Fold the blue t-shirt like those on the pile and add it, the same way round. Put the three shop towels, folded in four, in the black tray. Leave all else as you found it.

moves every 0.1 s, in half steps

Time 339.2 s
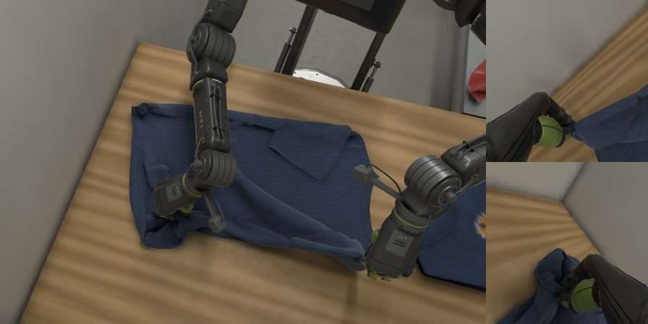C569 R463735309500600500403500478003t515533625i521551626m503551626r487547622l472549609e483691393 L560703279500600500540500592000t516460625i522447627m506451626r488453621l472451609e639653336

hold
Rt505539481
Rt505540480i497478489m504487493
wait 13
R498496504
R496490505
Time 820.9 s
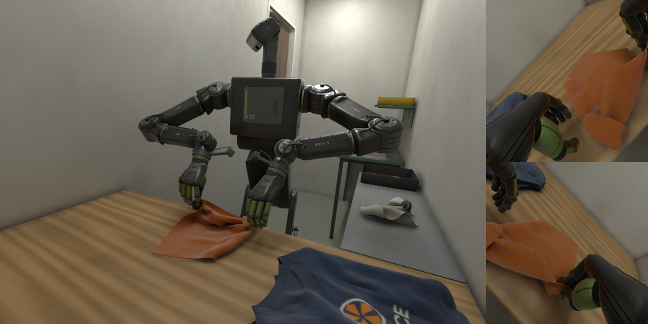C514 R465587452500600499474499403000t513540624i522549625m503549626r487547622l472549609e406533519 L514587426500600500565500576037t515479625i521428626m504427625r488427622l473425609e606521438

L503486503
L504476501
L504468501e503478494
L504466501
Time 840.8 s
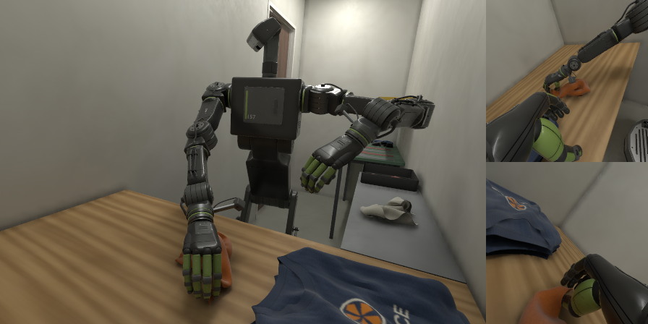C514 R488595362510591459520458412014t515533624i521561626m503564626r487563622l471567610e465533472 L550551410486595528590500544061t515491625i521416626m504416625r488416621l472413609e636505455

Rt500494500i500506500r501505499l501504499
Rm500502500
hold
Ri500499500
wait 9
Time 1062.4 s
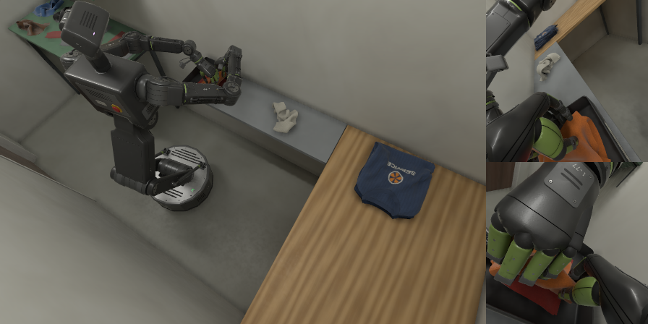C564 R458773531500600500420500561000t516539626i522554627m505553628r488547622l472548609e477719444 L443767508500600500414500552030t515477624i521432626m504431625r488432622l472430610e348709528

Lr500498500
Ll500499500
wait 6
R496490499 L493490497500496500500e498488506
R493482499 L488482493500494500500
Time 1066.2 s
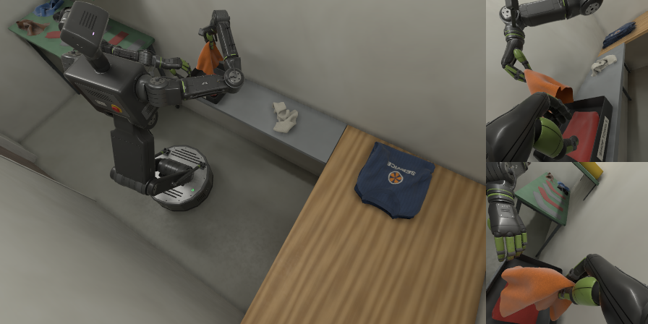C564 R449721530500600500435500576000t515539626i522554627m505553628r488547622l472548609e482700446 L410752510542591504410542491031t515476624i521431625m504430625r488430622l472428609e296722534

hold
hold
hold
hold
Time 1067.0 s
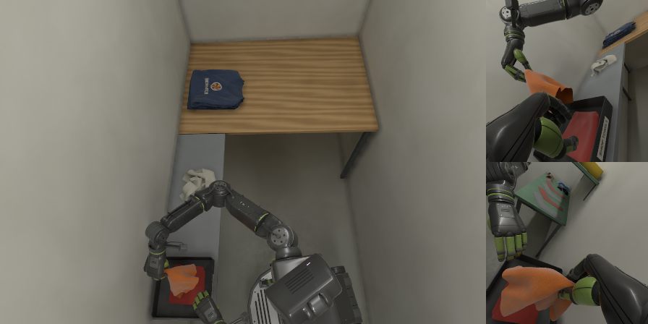C563 R405802285500600500471500404000t516539626i522554627m505553628r488547622l472548609e459781358 L443833262474591533556542429031t515476624i521431625m504430625r488430622l472428609e483803153

R506478498500502500500 L498476488497498497500
R508468497 L495464480494498496500
R510466499502502499500 L494458477492498494500
R512464498502504499500e499480503 L490452472491496492500
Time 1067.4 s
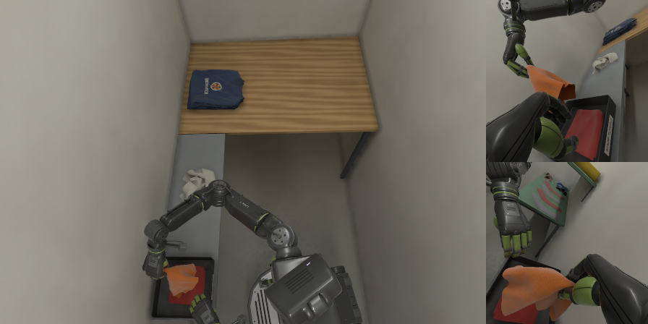C563 R406796285500600500469500405000t515539626i522554627m505553628r488547622l472548609e458779358 L441826258477593528559536427031t515476624i521431625m504430625r488430622l472428609e481795151

R513466500500504500500 L489450468491496492500
R513470502500504500500 L488452464491496492500
R515476501500506500500 L488456464491494492500e496442482
R517480501500506500500 L486458460494490494500
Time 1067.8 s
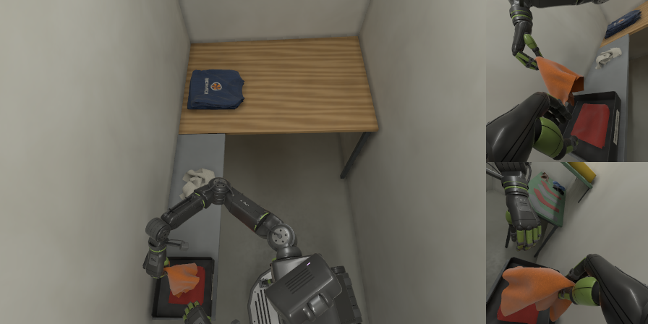C563 R409790285500600500465500406000t515539626i522554627m505553628r488547622l472548609e459775359 L438816250481596521563528428031t515476624i521431625m504430625r488430622l472428609e479783148

R517482501500506500500 L484458459494490494500
R520484502500506500500 L483460457494492494500
R520486502500506500500 L482462453494492494500
R520488502500504500500 L483468455494490494500
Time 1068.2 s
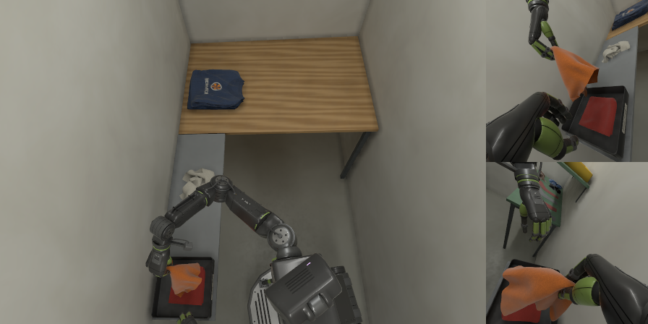C563 R412788286500600500462500408000t515539626i522554627m505553628r488547622l472548609e460774361 L434808241485598515570522431031t515476624i521431625m504430625r488430622l472428609e481775144

R518490502500504500500 L484472459494492496500
R516494503500504500500 L487478467494494496500
R513496502 L489484474497496497500
R509498501500502500500 L495492487
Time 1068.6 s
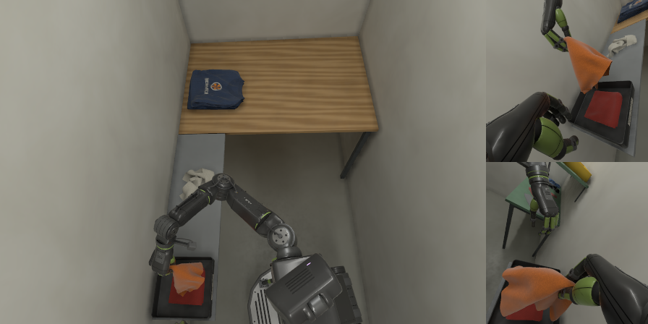C563 R415787287500600500460500408000t515539626i522554627m505553628r488547622l472548609e462774362 L432805234487598512573518434031t515476624i521431625m504430625r488430622l472428609e483770141

L501496496500498500500
hold
hold
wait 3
L502500499
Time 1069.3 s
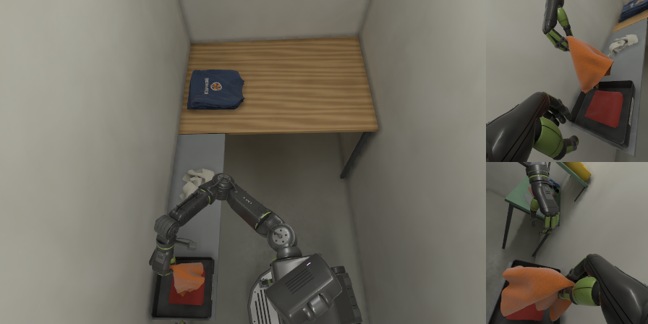C563 R415787287500600500459500409000t515539626i522554627m505553628r488547622l472548609e462774363 L432804234487598512573518434031t515476624i521431625m504430625r488430622l472428609e483770141

hold
hold
hold
B500499498
B500495491
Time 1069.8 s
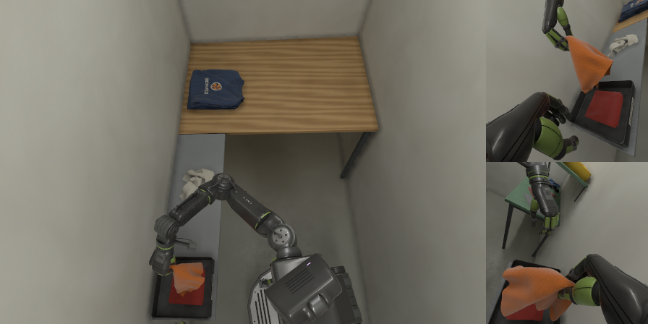C563 R415787287500600500459500409000t515539626i522554627m505553628r488547622l472548609e462774363 L431805234487598512573518434031t515476624i521431625m504430625r488430622l472428609e483770141

B501489481
B501483470
B501478460
B501473451
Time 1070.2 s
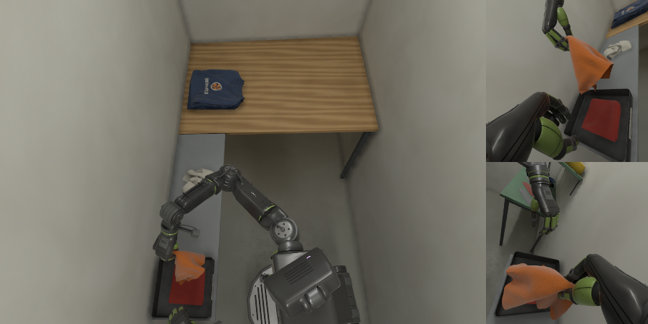C563 R417787303500600500452500412000t515539626i522554627m505553628r488547622l472548609e470774375 L429805249488598513567518428031t515476624i521431625m504430625r488430622l472428609e472770153

B501468444
B501464437
B501461430
B501458425
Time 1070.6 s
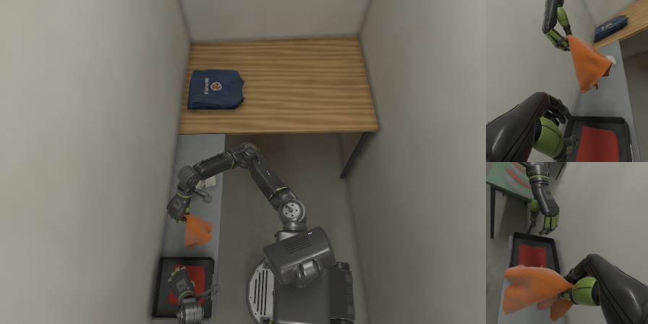C563 R425787340500600500436500423000t515539626i522554627m505553628r488547622l472548609e492774401 L427805285491598515553518417031t515476624i521431625m504430625r488430622l472428609e452770182

B501456422
Rt505543479 B500455420
B500455419
B500455420
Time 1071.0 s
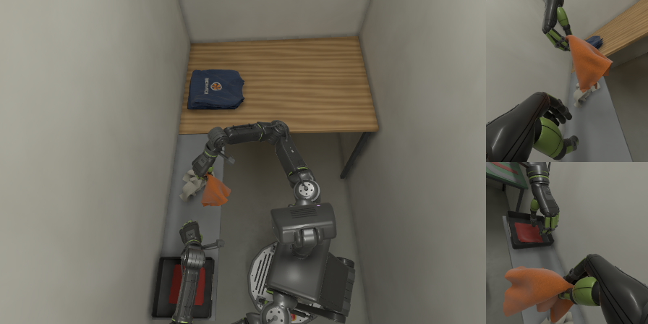C563 R446787384500600500420500440000t515539626i522554627m505553628r488547622l472548609e525774427 L435805330495598517532517407031t515476624i521431625m504430625r488430622l472428609e435770223

B501457422
B501458426
B501461430
R500496494502500499500 L501498496500500500500 B501464436
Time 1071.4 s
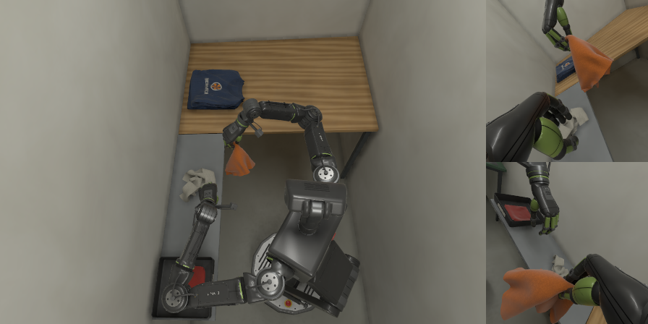C563 R475787419500600500408500460000t515539626i522554627m505553628r488547622l472548609e561774443 L452805369498598517510517402031t515476624i521431625m504430625r488430622l472428609e428770265

R501496496 B501468442
L500498494 B501472451
B501477459
B501483469
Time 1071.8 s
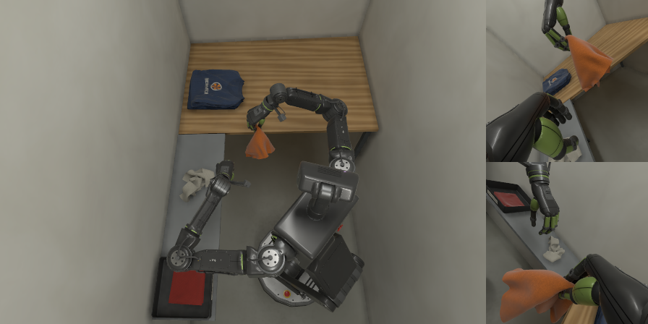C563 R499787439500600500403500474000t515539626i522554627m505553628r488547622l472548609e588774450 L469805393501599517495517402031t515476624i521431625m504430625r488430622l472428609e429770294

B500489479
L496498495 B500494490
B503497494
B509497488
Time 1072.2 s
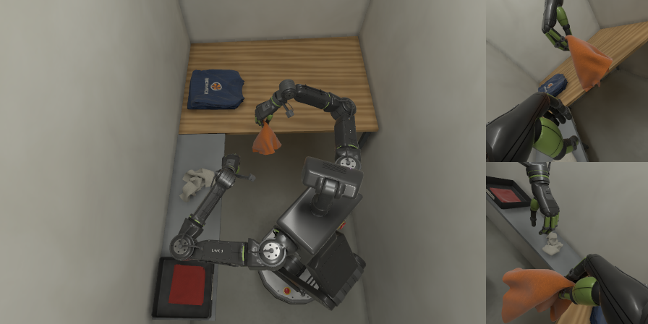C563 R506787444500600500402500478000t515539626i522554627m505553628r488547622l472548609e595774451 L474804399502598517490517402031t515476624i521431625m504430625r488430622l472428609e429770302

B518493476
B527489463
B534485452
B541482442
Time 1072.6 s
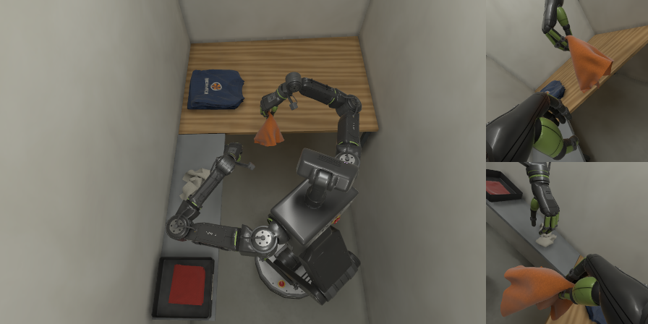C563 R514787458501600501401501489000t515539626i522554627m505553628r488547622l472548609e603774457 L477804417504598517480518404031t515476624i521431625m504430625r488430622l472428609e423770326

B546479435
B550477429
B553475425
B554475423
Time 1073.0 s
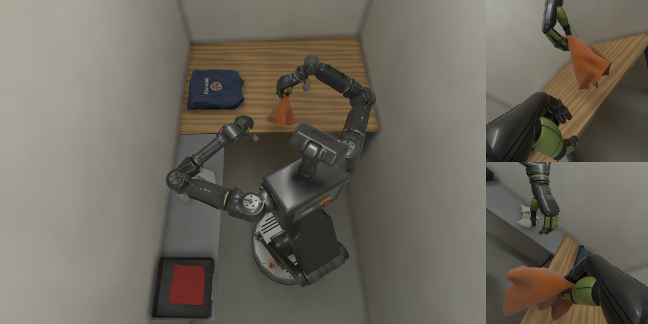C563 R535787486501600500400501510000t515539626i522554627m505553628r488547622l472548609e622774466 L490805454507598516461517410031t515476624i521431625m504430625r488430622l472428609e419770375

B553475424
B552476427
R502496493 B549477431
B544480438
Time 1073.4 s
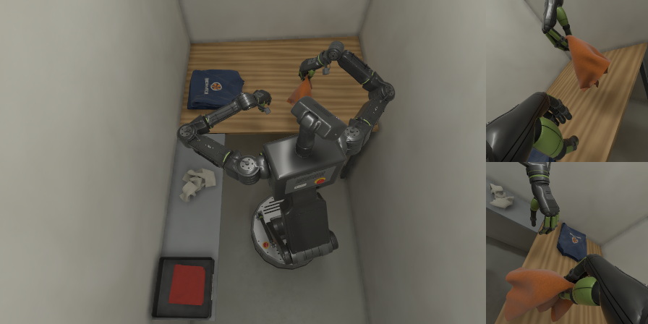C563 R563787510501600500405501531000t514540626i522554627m505554628r488547622l472548609e643774471 L512805489510599514442517421031t515476624i521431625m504430625r488430622l472428609e425770427

B538483446
B531487456
B523490467
B515494480
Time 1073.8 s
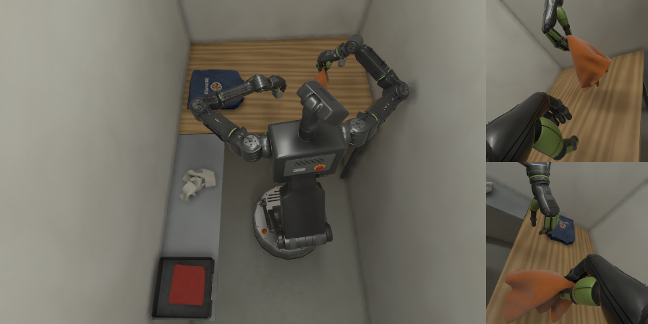C563 R582787521500600500410500543000t514540626i522553627m505554628r488547622l472548609e657774471 L529805506512599512432517429031t515476624i521431625m504430625r488430622l472428609e435770458

B506497492
hold
hold
hold
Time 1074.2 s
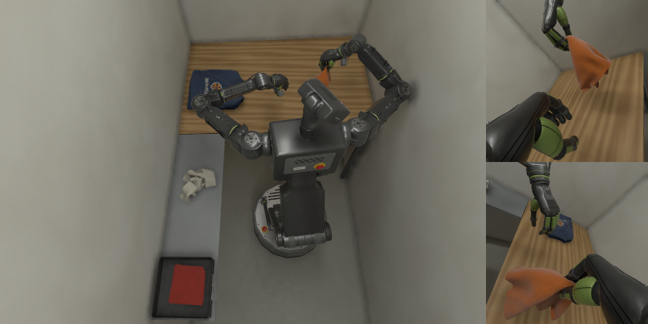C563 R585787522500600500411500545000t514540626i522553627m505554628r488547622l472548609e659774471 L531804508512598512430518430031t515476624i521431625m504430625r488430622l472428609e436770461

hold
hold
hold
hold
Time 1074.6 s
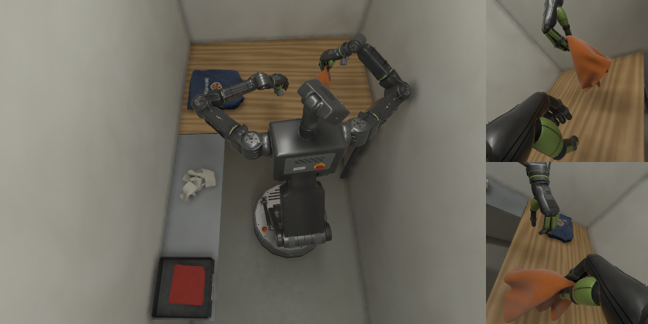C563 R585787523500600500411501545000t514540626i522553627m505554628r488547622l472548609e658774471 L532805509512599512430517430031t515476624i521431625m504430625r488430622l472428609e436770461

hold
hold
hold
hold
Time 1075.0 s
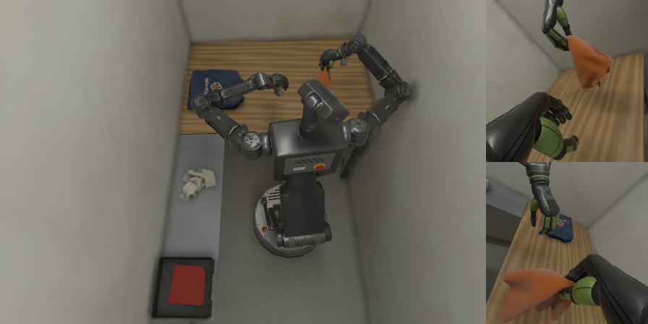C563 R585787522500600500411500545000t514540626i522553627m505554628r488547622l472548609e658774471 L532805508512598512430517430031t515476624i521431625m504430625r488430622l472428609e436770461

hold
hold
hold
hold
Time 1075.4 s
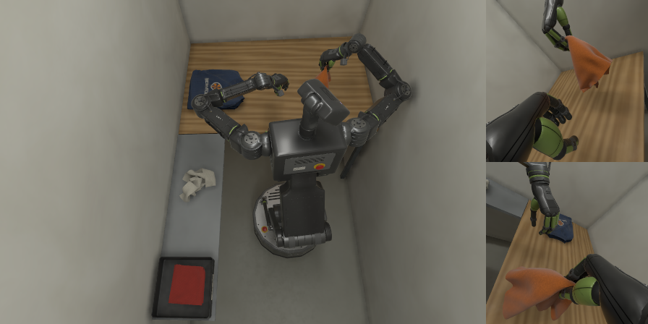C563 R585787522500600500411501545000t514540626i522553627m505554628r488547622l472548609e658774471 L532805508512598512430517430031t515476624i521431625m504430625r488430622l472428609e436770461

hold
hold
hold
hold
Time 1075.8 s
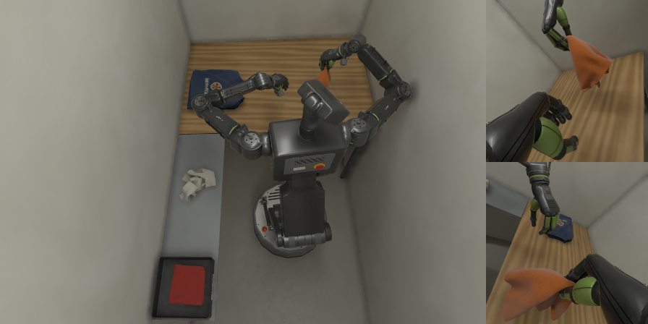C563 R585787522501600500411501545000t514540626i522553627m505554628r488547622l472548609e658774471 L532805508512598512430517430031t515476624i521431625m504430625r488430622l472428609e436770461

hold
hold
hold
hold
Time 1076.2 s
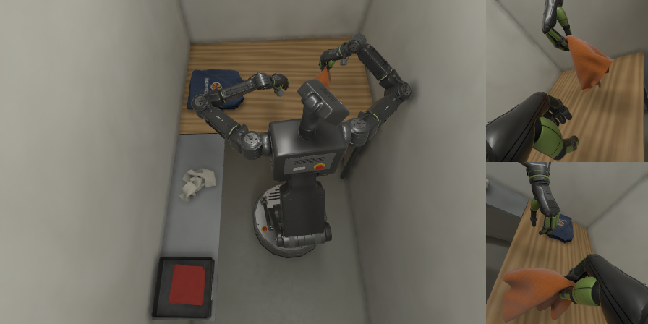C563 R585787522500600500411501545000t514540626i522553627m505554628r488547622l472548609e658774471 L532805508512598512430517430031t515476624i521431625m504430625r488430622l472428609e436770461

hold
hold
hold
hold
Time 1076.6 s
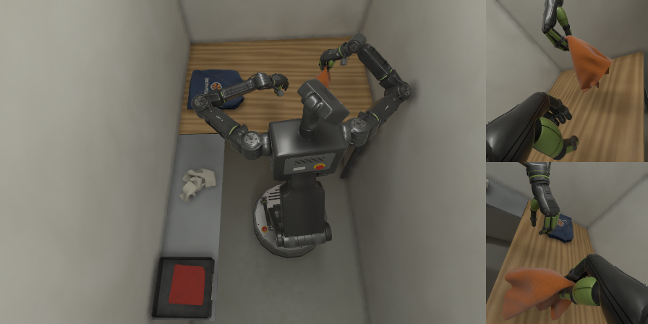C563 R585787522500600500411501545000t514540626i522553627m505554628r488547622l472548609e658774471 L532805508512598512430517430031t515476624i521431625m504430625r488430622l472428609e436770461

hold
hold
hold
hold
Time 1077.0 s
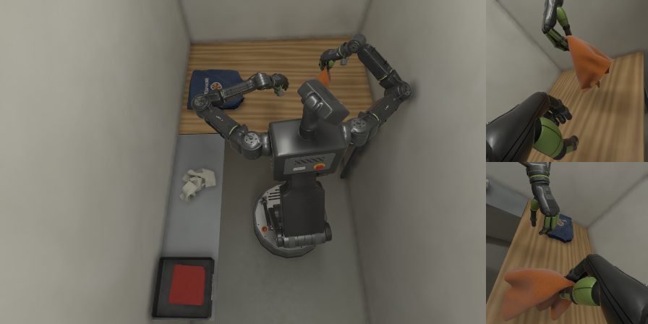C563 R585787522500600500411501545000t514540626i522553627m505554628r488547622l472548609e658774471 L532805508512598512430517430031t515476624i521431625m504430625r488430622l472428609e436770461

hold
hold
hold
hold
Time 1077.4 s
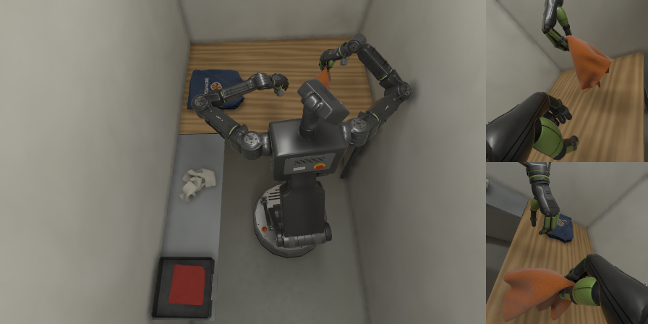C563 R585787522500600500411501545000t514540626i522553627m505554628r488547622l472548609e658774471 L532805508512598512430517430031t515476624i521431625m504430625r488430622l472428609e436770461

hold
hold
hold
hold
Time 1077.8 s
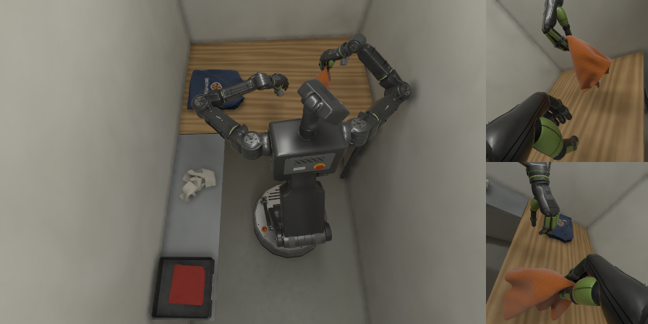C563 R585787522500600500411501545000t514540626i522553627m505554628r488547622l472548609e658774471 L532805508512598512430517430031t515476624i521431625m504430625r488430622l472428609e436770461

R497494497500504500500 L491498499497498497500
R493490498503508501500 L484498501494498494500
R489486499503512503500 L476496504490496491500
R487482498503514503500 L470496506487494487500
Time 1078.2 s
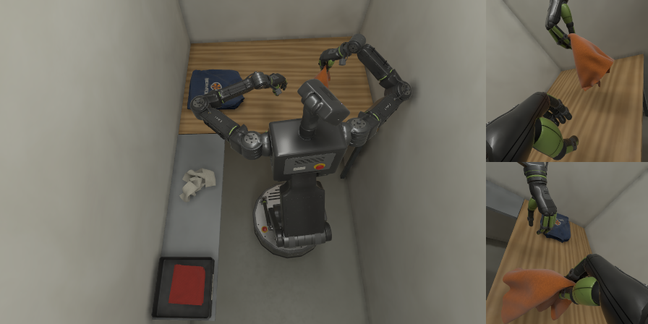C563 R584786522499600501413499550000t514540626i522553627m505554628r488547622l472548609e658773471 L529804509516598508432517428031t515476624i521431625m504430625r488430622l472428609e434771459

R487480498503516503500 L466496505485494486500
R485480499503518503500 L464498506484492484500
R485478501504520505500 L465496508484492484500
R483478499504520505500 L467496507482492485500
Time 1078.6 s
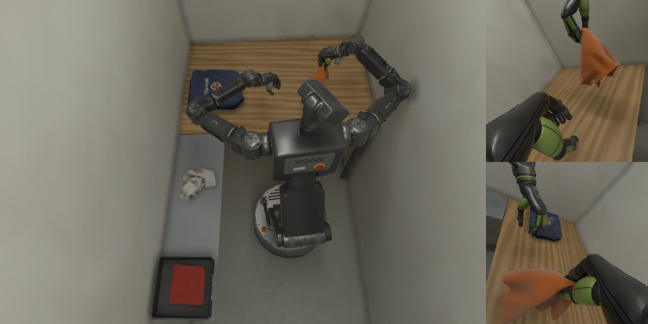C563 R581781523497600504421495561000t514540626i522553627m505554628r488547622l472548609e658772472 L522804511527596498438515423031t515476624i521431625m504430625r488430622l472428609e429773453

R483478499504520505500 L468498507482492485500
R485480499503520503500 L469498508484492484500
R485478499505518503500 L472498510484492484500
R483478499506518504500 L473498509482494483500
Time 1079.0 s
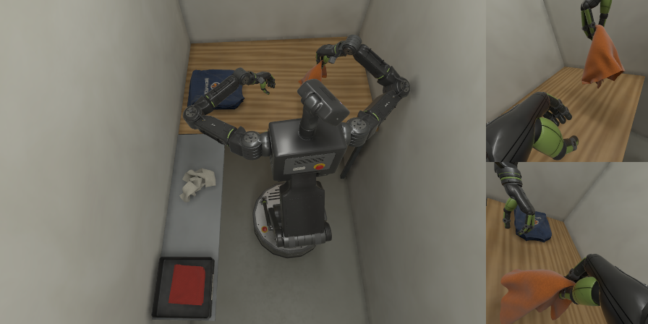C563 R577777523495600507430491571000t514540626i522553627m505554628r488547622l472548609e656770474 L516804512538592488445512418031t515476624i521431625m504430625r488430622l472428609e426774449

R483478499504520505500 L475496508482494485500
R483478499503520503500 L477498508484492484500
R481478500503520503500 L482498508484492484500
R481480500505520503500 L482498508484494484500
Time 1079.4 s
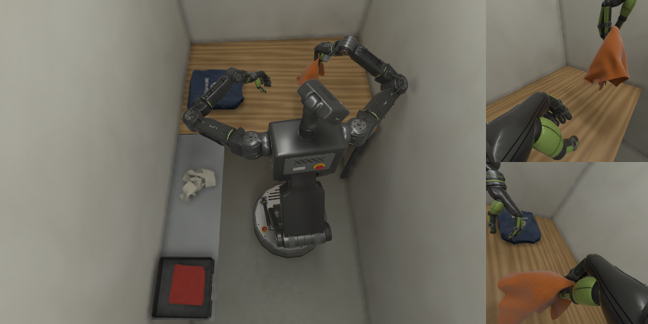C563 R574774524493599510441488579000t514540626i522553627m505554628r488547622l472548609e653767477 L512803514549585480450508414031t515476624i521431625m504430625r488430622l472428609e425777447

R481480500505522503500 L484498508486494484500
R481478500505522503500 L484500508488494483500
R481476500505524503500 L486498509489494480500
R481478500505524503500 L486500509489496480500
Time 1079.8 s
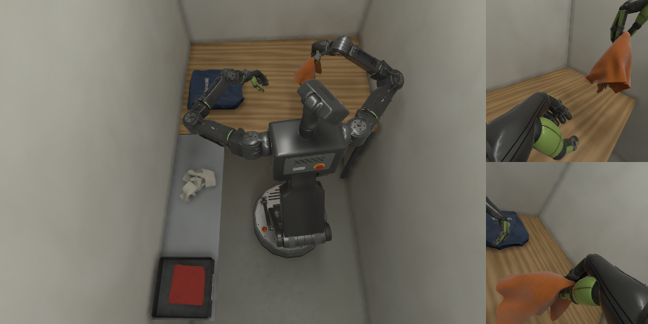C563 R569769525493599515457483589000t514540626i522553627m505554628r488547622l472548609e648764481 L508803516561574473455505411031t515476624i521431625m504430625r488430622l472428609e425780446

R479478501506524500500 L486498509490496482500
R479478501506524500500 L488500508490496482500
R478478499505524503500 L489498510489494480500
R478478499505524503500 L491500510487494481500
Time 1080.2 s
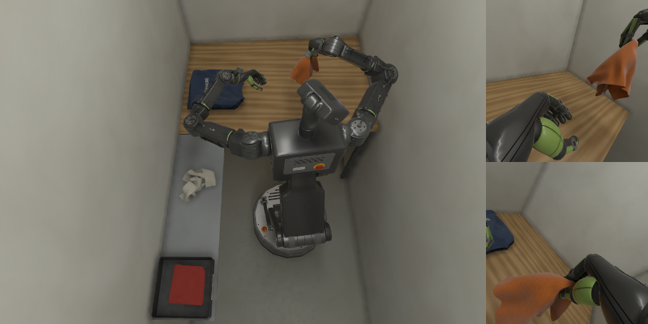C563 R565764526495598520473479594000t514540626i522553626m505554629r488547622l472548609e641759485 L506803519572562470458504409031t515476624i521431625m504430625r488430622l472428609e425784445

R477478501504524501500e463470517 L492500509488496483500e506512504
R477478501504522501500e466460512 L494498508490496482500e503508503
R479480501504522501500e472456505 L495498510490496482500
R483482499504520501500e475456502 L496498508490496484500
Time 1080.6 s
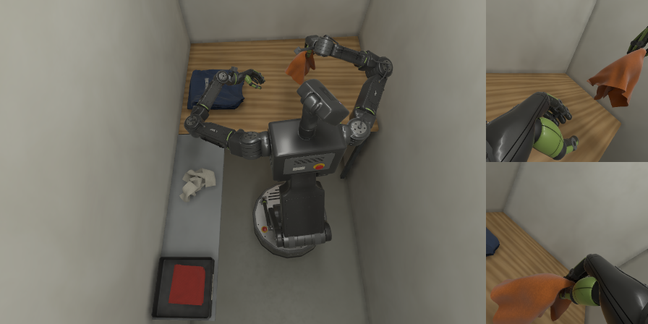C563 R560761526498597523488477596000t514540626i522553626m505554629r488547622l472548609e634751487 L504803521580551468461502408031t515476624i521431625m504430625r488430622l472428609e426786445

R485484501504516501500e481464500 L500498506494496487500
R489488499504512501500e483472499 L501500504495496491500
R497494499503506501500
R501496497
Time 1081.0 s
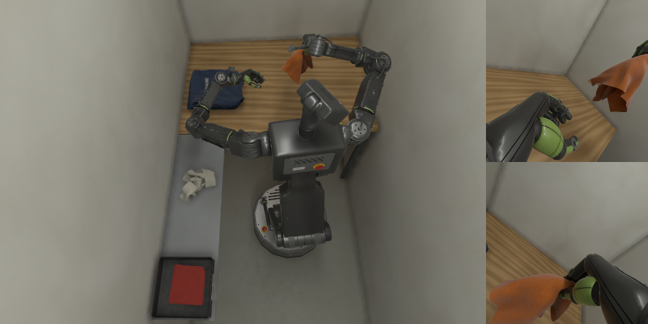C563 R557758527500597526499474597000t514540626i522553626m505554629r488547622l472548609e630745487 L504802522585542467464500407031t515476624i521431625m504430625r488430622l472428609e427788445

hold
hold
hold
hold
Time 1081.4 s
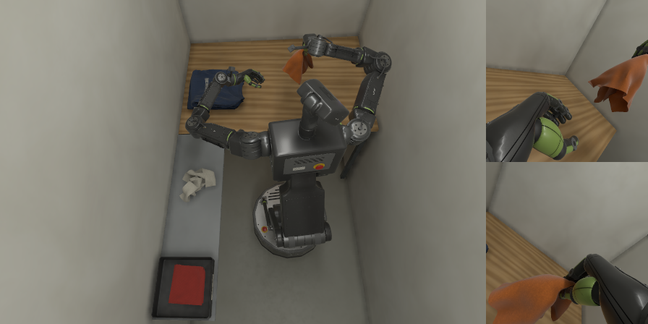C563 R557758527500597526499474596000t514540626i522553626m505554629r488547622l472548609e630745487 L504802522584542467464500407031t515476624i521431625m504430625r488430622l472428609e427788445

R503498497 L503496497
hold
L504496499
R504498499
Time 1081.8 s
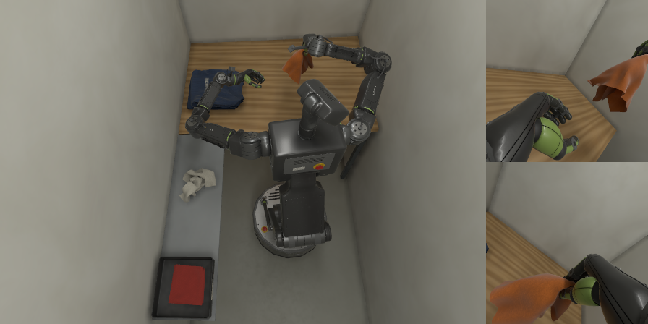C563 R557758527500596526499474596000t514540626i522553626m505554629r488547622l472548609e630745487 L504802522584542467464500407031t515476624i521431625m504430625r488430622l472428609e427788445

hold
hold
hold
hold
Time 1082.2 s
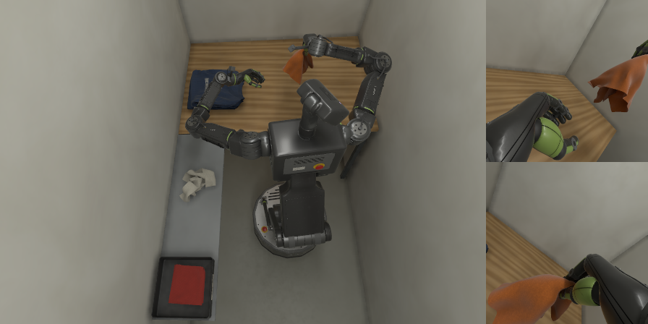C563 R558758527500597526499474596000t514540626i522553626m505554629r488547622l472548609e630745487 L504802523584542467464500407031t515476624i521431625m504430625r488430622l472428609e427788445

hold
hold
hold
hold
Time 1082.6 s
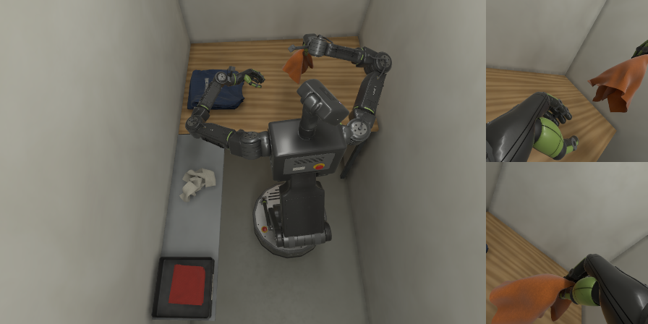C563 R558758527500597526499474596000t514540626i522553626m505554629r488547622l472548609e630745487 L504802522584542467464500407031t515476624i521431625m504430625r488430622l472428609e427788445

hold
hold
hold
hold
